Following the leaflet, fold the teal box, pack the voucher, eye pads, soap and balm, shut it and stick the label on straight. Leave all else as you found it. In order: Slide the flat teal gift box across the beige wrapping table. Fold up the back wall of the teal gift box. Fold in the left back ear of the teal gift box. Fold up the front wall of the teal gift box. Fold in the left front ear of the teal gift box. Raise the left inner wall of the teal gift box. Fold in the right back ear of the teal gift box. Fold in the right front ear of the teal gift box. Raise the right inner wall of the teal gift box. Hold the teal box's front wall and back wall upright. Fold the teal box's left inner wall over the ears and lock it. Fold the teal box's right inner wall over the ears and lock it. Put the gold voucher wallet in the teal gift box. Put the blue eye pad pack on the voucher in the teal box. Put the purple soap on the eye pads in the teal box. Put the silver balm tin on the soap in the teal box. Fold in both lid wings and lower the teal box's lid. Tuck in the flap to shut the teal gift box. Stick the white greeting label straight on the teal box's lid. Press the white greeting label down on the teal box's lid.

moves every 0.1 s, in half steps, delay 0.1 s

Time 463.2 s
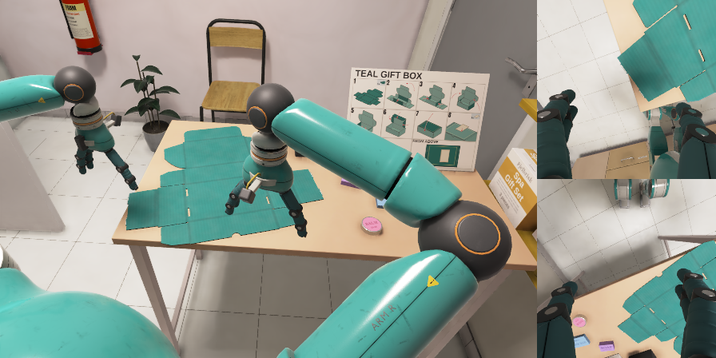C541 R506616357500600499409500541126t500425646i512574647m488574647e563572309 L412632402500600501591500459126t500575645i512426647m488426647e344587372

hold
R503508514503498503500 L500506513502498506500
R508518535512492509500 L501512533503494514500
R516532562515490512500 L502524559503490520500
R519544582515490512500 L501532578506488521500
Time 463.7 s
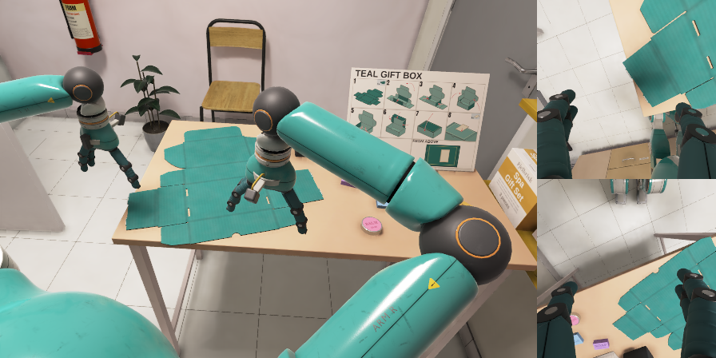C541 R508620364494600506407493537126t500425646i512574647m488574647e565576310 L412635409492600502592509463126t500575645i512426647m488426647e349588377

R519552593517488511500e505538519 L498538588509488524500
R517552596519488512500e503538520 L495538587509488526500
R520552597521488512500e503542520 L497534573511488524500
R523552598523488511500e502548523 L497528556510490522500
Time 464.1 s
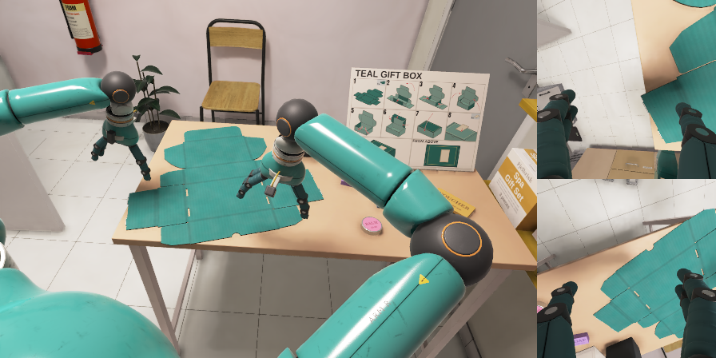C541 R512631385484597518406480527126t500425646i512574647m488574647e565585315 L411642427474596506592527473126t500575645i512426647m488426647e361591386

R522552596523488511500e498546524 L498518535507494514500
R520548593524488508500 L498506513505498507500
R518544579524490506500
R515536560521490505500
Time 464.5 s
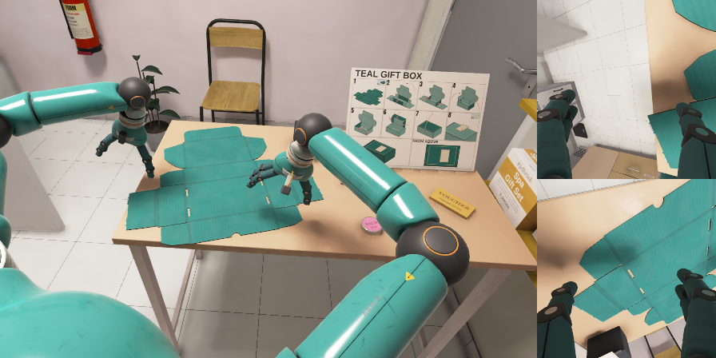C541 R516642405476592531406470515126t500425646i512574647m488574647e565595320 L410645431466594508591535476126t500575645i512426647m488426647e365592388

R509524537515494505500
hold
R499500503
hold
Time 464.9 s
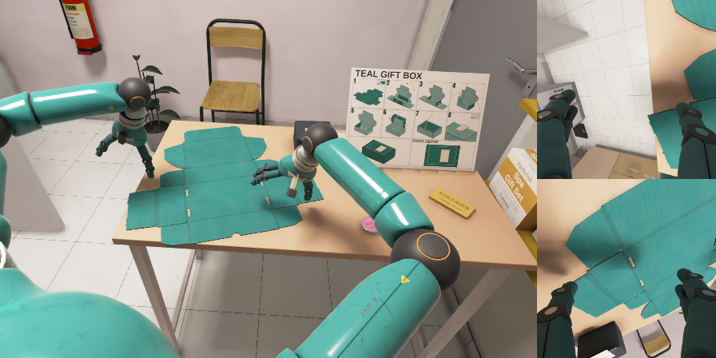C541 R517645409473589536406467510126t500425646i512574647m488574647e565598320 L410645431467594509591534476126t500575645i512426647m488426647e365592388

hold
hold
R499516498500498500500 L498516501
R497534497 L497532499
R497540497498500501500 L497538499
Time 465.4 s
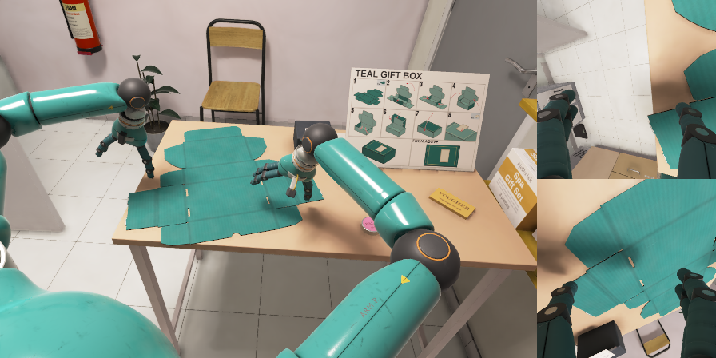C541 R517647409473589536406467509126t500425646i512574647m488574647e565600320 L410647431467594509591535476126t500575645i512426647m488426647e364593388

R499534498 L498534501
R500528500 L500528500
R500524500e500502500 L501524497
R500514500e500498500 L499516498
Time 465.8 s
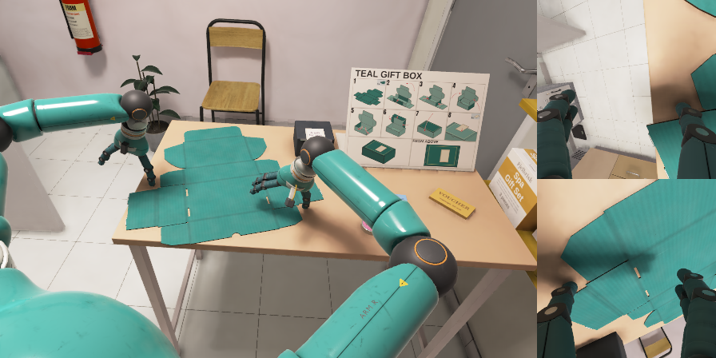C541 R517654409473589536406467510126t500425645i512574647m488574647e565602320 L410653431467594509591534476126t500574646i512426647m488426647e364595389

hold
hold
hold
R497508503501498502500 L506510498t500502499
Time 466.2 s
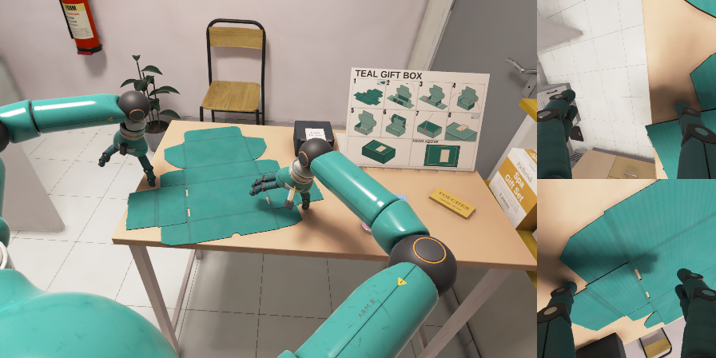C541 R516654409474590536406468510126t500425645i512574647m488574647e565601320 L410653431469595509592532477126t500574646i512426647m488426647e363595388

R491506505 L511508496500504506500
R488506507501496504500 L515508495
R487504505 L514508493499504504500t500505498
R491504493497498503500t500504502 L510508492499504504500
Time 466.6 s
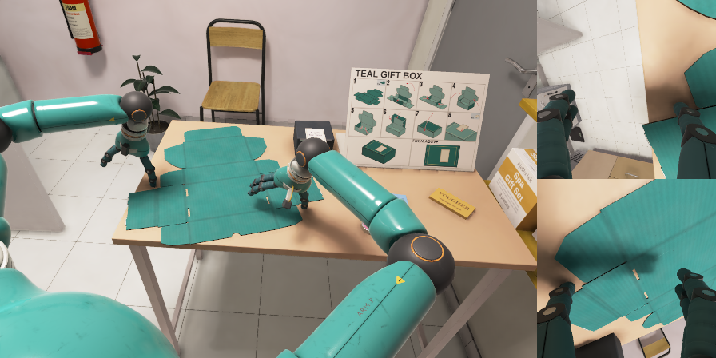C541 R515654410473589536405469508126t500422644i512574647m488574647e564602321 L412653430469595509591532475126t500572646i512426647m488426647e364595389

R495504481491500503500 L505508492t500505498
R498504465483502506500t500504502 L506508487499504504500
R499504451477502508500t500503501 L507508483t500504499
R500504441473504508500t500503501 L508508480499504504500t500504499
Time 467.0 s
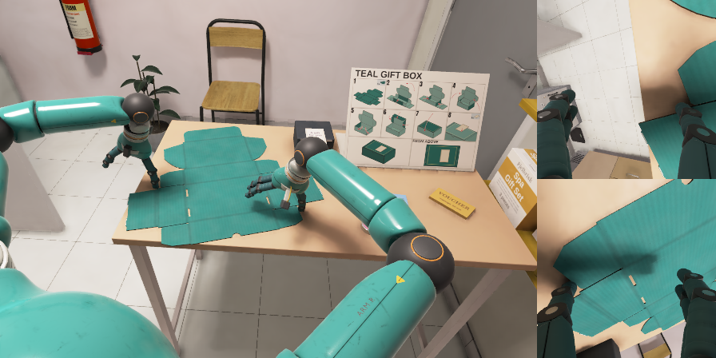C541 R514654404472591529406468510126t500425646i512574647m488574647e565601320 L413653429469595510591532473126t500575645i512426647m488426647e364595389

R498504435469504509500 L509508478499506504500
R496506431472502510500 L510508475499506504500e507494502
R495506427476504509500e518494474 L512508474499506504500e507494502
R491506422e527488463 L515508476499506504500
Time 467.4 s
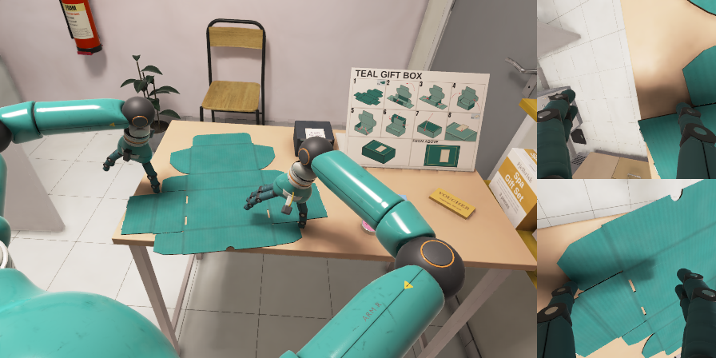C541 R513654390468594512408467518126t500425646i512574647m488574647e568600316 L415653424469595511590533471126t500575646i512426647m488426647e364594388

R491506422493502505500 L515508476498508505500
R491506429497502503500 L513508478498508505500
R492506437497504503500 L514508480499506504500
R493506450t500502500 L511508483499506504500t500503498
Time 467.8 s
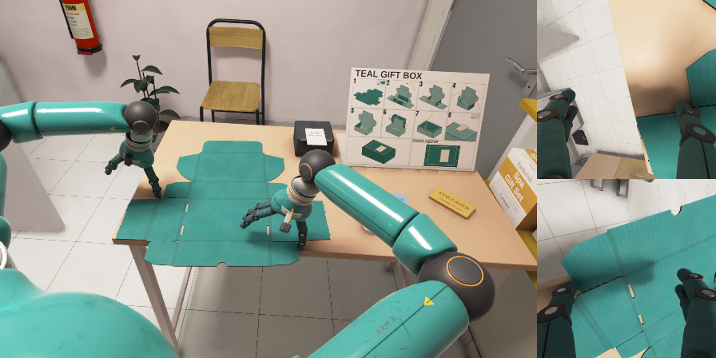C541 R512654375468594509408467521126t500425646i512574647m488574647e574598307 L418653420470595512589533468126t500575646i512426647m488426647e365594389

R493504464t500501500 L508508487
R496498482 L505506492
R500494494 L502502495t500504498
R502488495 L497494499
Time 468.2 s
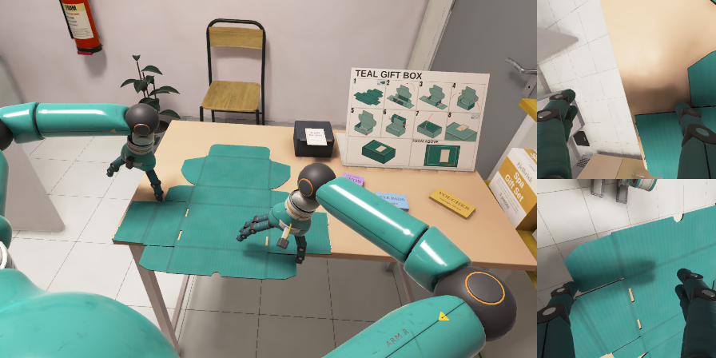C541 R511654369467594508409466523126t500426645i512574647m488574647e576598304 L419653418470594512588533466126t500575645i512426647m488426647e365594389

R506480494500502500500 L495482504501500504500
R506466494t500499500 L494466506501498502500t500501500
R505458496500502500500 L495460504t500498501
R504472499 L496472501
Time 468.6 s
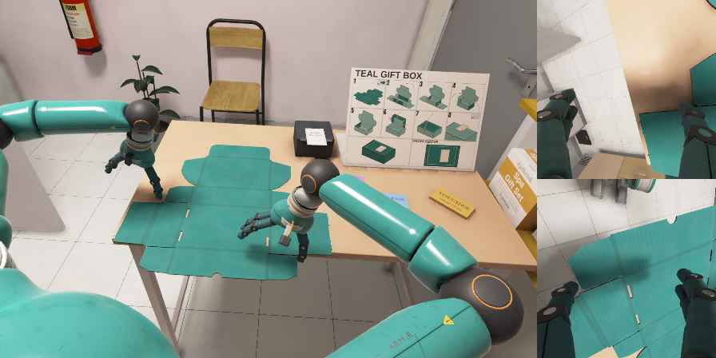C541 R512649367467594509409466523126t500426646i512574647m488574647e576595302 L418648419468594512588534467126t500578644i512426647m488426647e365592388

Lt500497501
R500500500
hold
L500500500
R498500501497500491500
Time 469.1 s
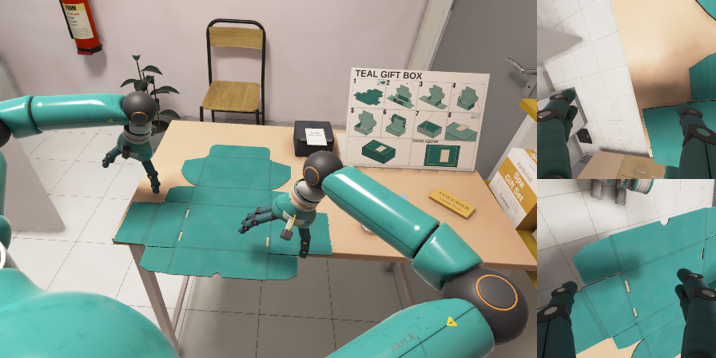C541 R512646367467594509409466524126t500425646i512574647m488574647e576595302 L418646419468594512588534467126t500575645i512426647m488426647e365592388

R498500501494500477500e479478531
R497498503492500467500
R496498501492500465500
R496500501491502469500
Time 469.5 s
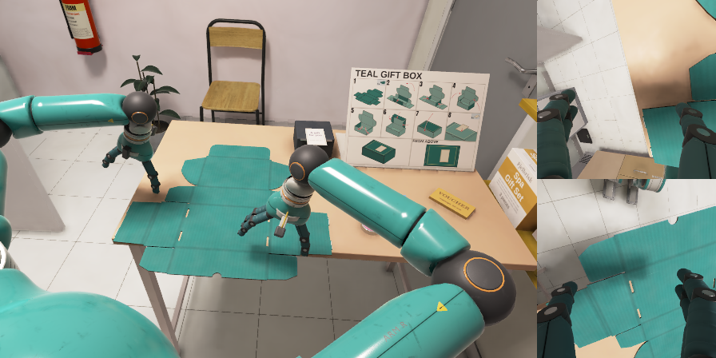C541 R512646367485599504404484525126t500425646i512574647m488574647e570590310 L418646419468594512588534467126t500575645i512426647m488426647e365592388

R498500501493502475500
R498500501496500484500
R500500500
hold
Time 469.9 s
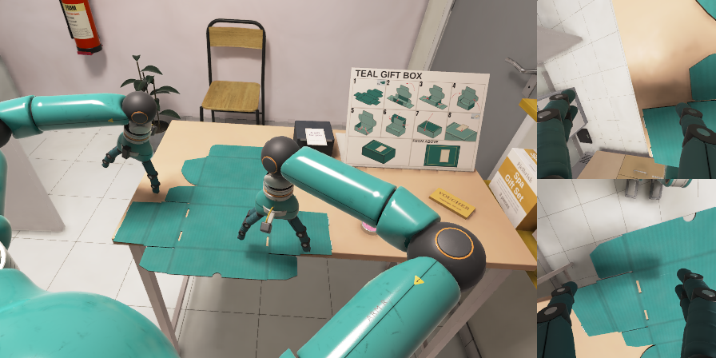C541 R512646367500600500403500526126t500425646i512574647m488574647e566588315 L418646419468594512588534467126t500575645i512426647m488426647e365592388

hold
B500500501
B497496511
B492489528
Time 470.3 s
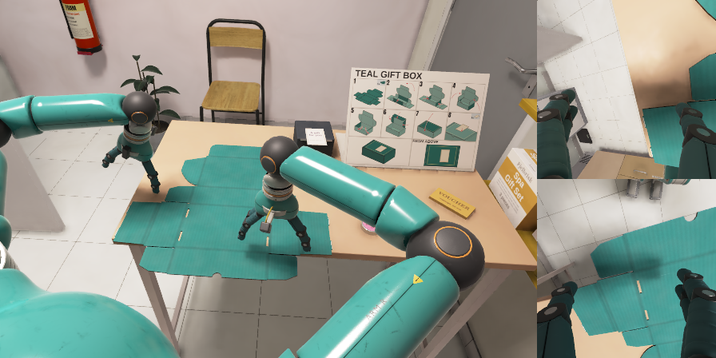C541 R512646368500600500403500525126t500425646i512574647m488574647e566588316 L417646419468594512588534467126t500575645i512426647m488426647e364592387

B488482545
B485477556
B484476558
B486479552
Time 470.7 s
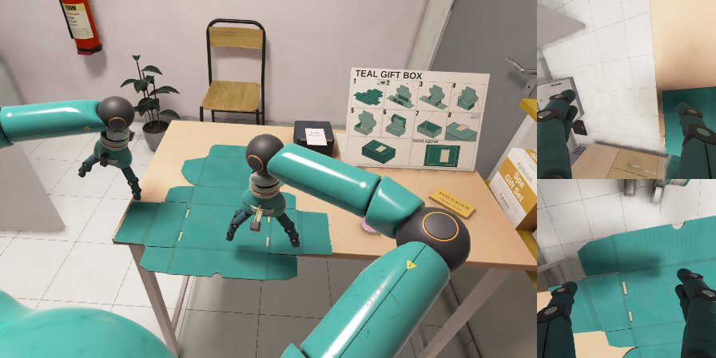C541 R502646368500600500401500512126t500425646i512574647m488574647e563588326 L402646406467594507592534480126t500575645i512426647m488426647e353592365

B490485539
B495492520
hold
hold
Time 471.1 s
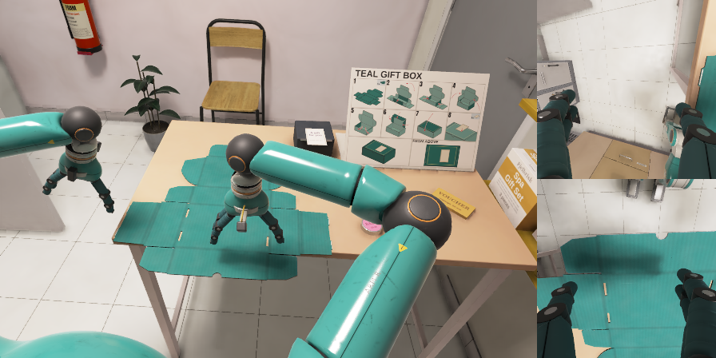C541 R496646368500600500400500502126t500425646i512574647m488574647e562588330 L393646396466594504593534489126t500575645i512426647m488426647e349592354

hold
hold
hold
hold
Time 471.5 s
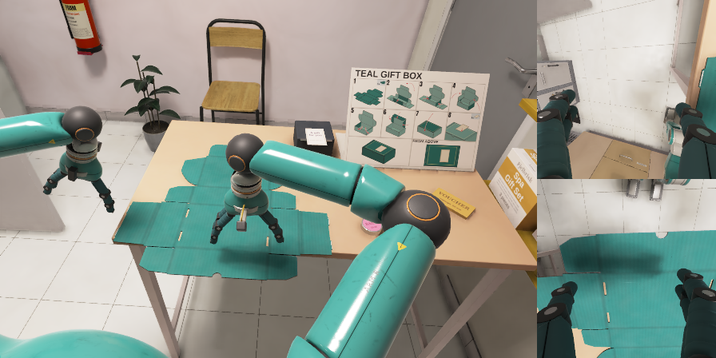C541 R496646368500600500400500502126t500425646i512574647m488574647e562588330 L393646396466594504593534488126t500575645i512426647m488426647e349592354

R487494509516500500500 L505496506503514488500t500498500i500502500m500502500
R472486519536502502500 L514490515505528473500t500494500i500505500m500505500
R457478529551504503500 L531482531510542463500i500505500m500505500
R450476536557504502500 L550474549515550456500t500495500i500504500m500504500
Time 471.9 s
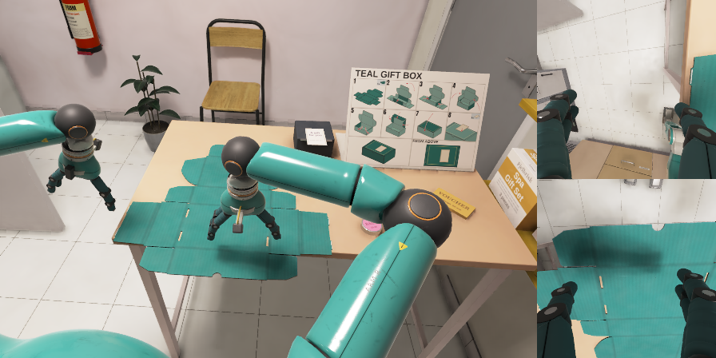C541 R492644372499598518400499503126t500425646i512574647m488574647e561586330 L396644399479597511594523476124t500571646i512430647m488430647e344592350

R455480531551502503500 L559472558521554455500t500498501i500502501m500502501
R468484522539500504500 L559472560526556457500t500489503i500508502m500508502
R483492510520500502500e492492503 L559472558532554458500t500499501i500502501m500502501
R494498505508500501500 L556474556538552460500t500491502i500508501m500508501
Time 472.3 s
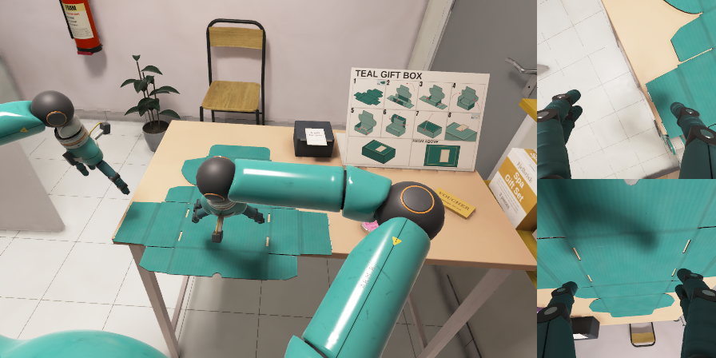C541 R484640378498587549400496504126t500425646i512574647m488574647e558584332 L409638411519595527580501441111t500564647i512435648m488435648e341594347

L554478553542550463500t500504498i500498498m500498498
L552480549545544467500t500497500i500501500m500501500
L536486536539534474500t500506498i500495499m500495499
L520492522532524482500i500497499m500497499
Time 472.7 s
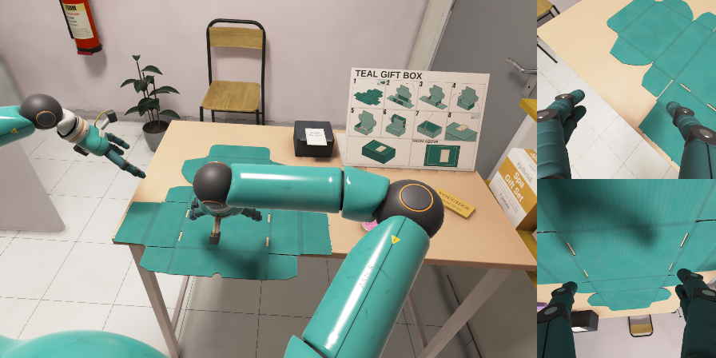C541 R484640379498586551400495504126t500425646i512574647m488574647e558584331 L421633422552575541556506417109t500563647i512436648m488436648e338598345

L509496509519514490500
hold
hold
hold
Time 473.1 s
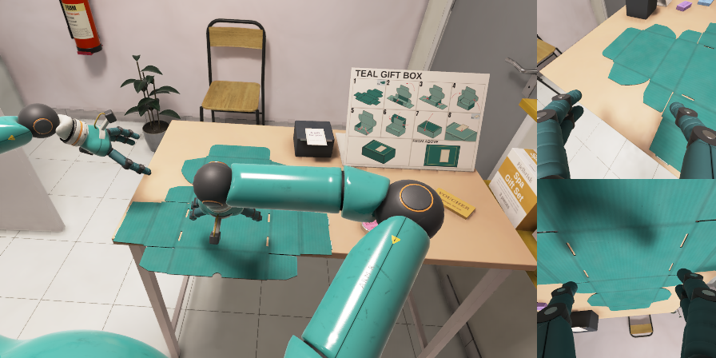C541 R484640379498586550400495504126t500425646i512574647m488574647e558584331 L423632424561567544549512414116t500567646i512434647m488434647e336599344

R495524468496502500500 L504522522503506494500e507506509
R489546439492504499500 L511542543505512487500e517526524
R488556429490506499500 L514550553504514485500
R489556433490506501500 L512550553505514487500
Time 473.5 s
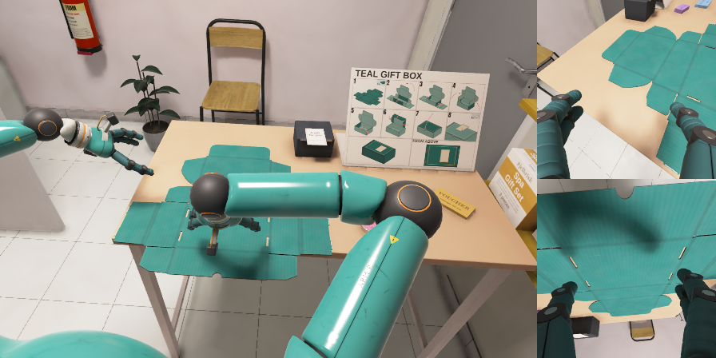C541 R482646370499588547400496506126t500425646i512574647m488574647e557586333 L425638430567562541544511411117t500567646i512434647m488434647e339604348

R492550443492504501500 L514548551506514485500
R495544454494504499500 L515548547506514485500
R495538472496504500500 L519548542506512485500
R497534488498504500500 L526546535504512483500
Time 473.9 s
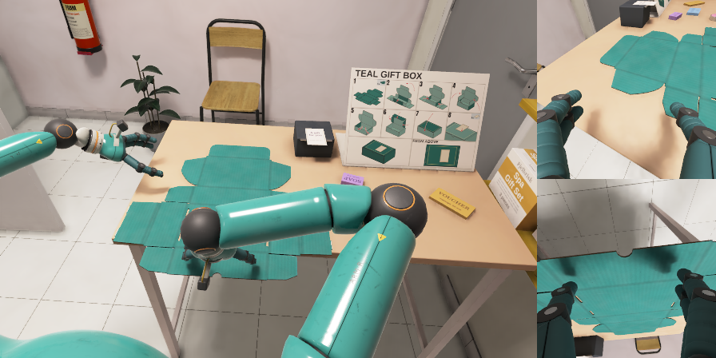C541 R481656359501590543401496510126t500425646i512574647m488574647e554591336 L428648441577553536536510407117t500567646i512434647m488434647e347617355

R500532498500504500500 L535546528504510481500
R500528500500504500500e491508507 L540544520504510481500
R500518500e498506504 L543528511503506488500
Re500504500 L545510505
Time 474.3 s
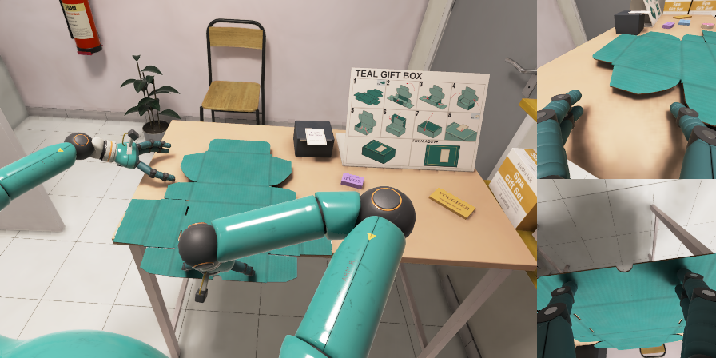C541 R481663358502590543401496513126t500425646i512574647m488574647e553593338 L436658446586542530530508405117t500567646i512434647m488434647e357629360

L547498503
L548504499e521500510
R500496502 L547492503e525490511
R500500500 L542502499e523496510
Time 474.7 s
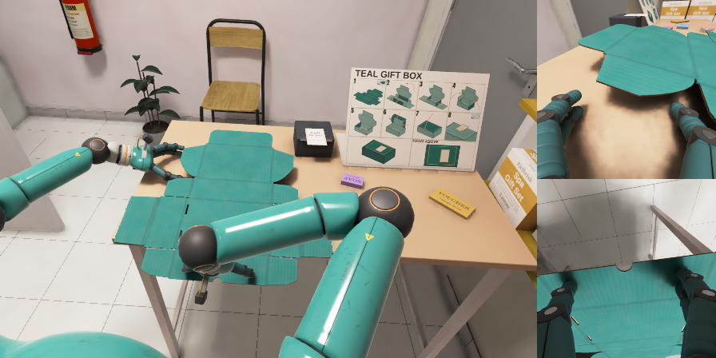C541 R481662358502590543401496513126t500425645i512574647m488574647e553593338 L446657447586540531530509405117t500567646i512434647m488434647e361629363

R500488500504500500500 L528506499
R500470502510498499500 L510498501
R501464510514498500500
R504466520518498500500
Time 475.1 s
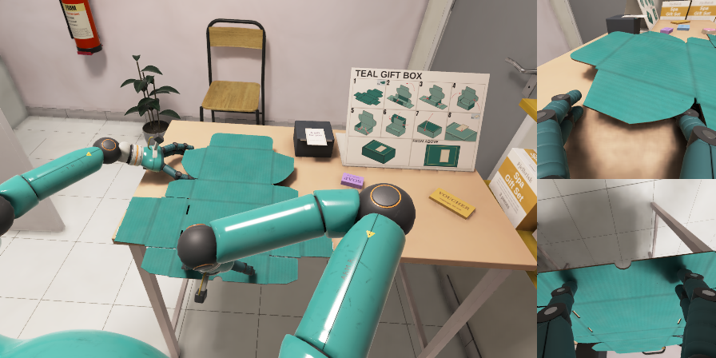C541 R481659358502588547401496512126t500425645i512574647m488574647e553590337 L451658447586541531530508405117t500567646i512434647m488434647e363630363

R509476543522496500500
R511486565528494499500
R512496573530494499500
R512500571528494499500
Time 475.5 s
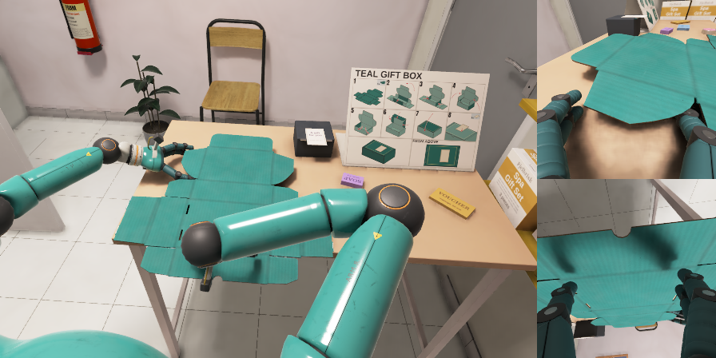C541 R482654369501579562400495508126t500425645i512574647m488574647e556591336 L451658447586541531530509405117t500567646i512434647m488434647e363630363

R510508553524496499500
R505518532518498500500
R502528514512500501500 Lt500500499
R500532504508500501500
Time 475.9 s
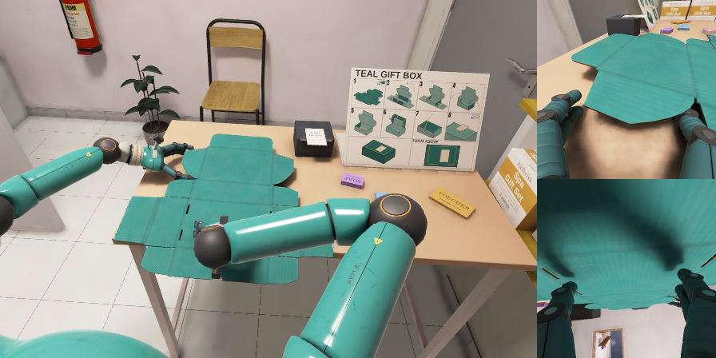C541 R484656380499568573400494505126t500425645i512574647m488574647e557597336 L451658447586541531530509405117t500567646i512434647m488434647e363630363

R500532500506500499500e493522509
R502538500504500500500e495524507 L500498502
R502536500e504524502 L505484508496508498500
R504534500496500502500t500502501e502516502 L511466511494516497500
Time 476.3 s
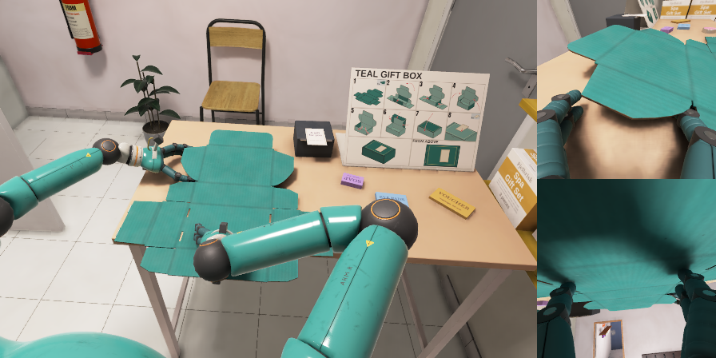C541 R484659380500562578400494504126t500423645i512574646m488574647e556600337 L451657446586541530529509405117t500567645i512434647m488434647e365628364

Rt500503501 L513464505492520499500t500499501
Rt500504502 L512452495492520501500
L512434483490522505500
Rt500505502 L513436468487524511500t500496502
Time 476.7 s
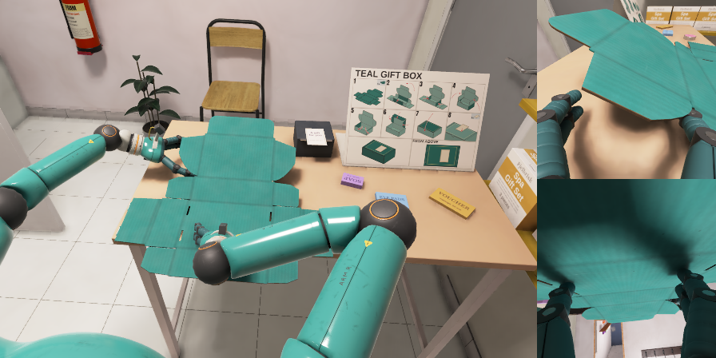C541 R484658380500561579400495504126t500423644i512574647m488574647e555599338 L454649445589542516515505401118t500569645i512434647m488434647e372625368

L511438453490520517500
Rt500506502 L507448439492510519500e467442493
L506466427492504521500
Rt500507503 L505480419494502521500t500504499
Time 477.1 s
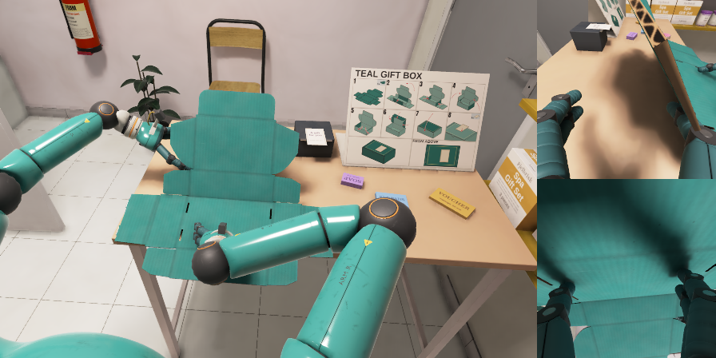C541 R484657380501561579400495505126t500423644i512574646m488574647e555598338 L454637433584553504503502400111t500562647i512434647m488434647e366613367

L507502417494500523500t500506498
Rt500508503i500501500 L507510417494500521500t500508498
Rt500508503 L507526419494500519500t500511497
Rt500508503 L506538427494500519500t500514497
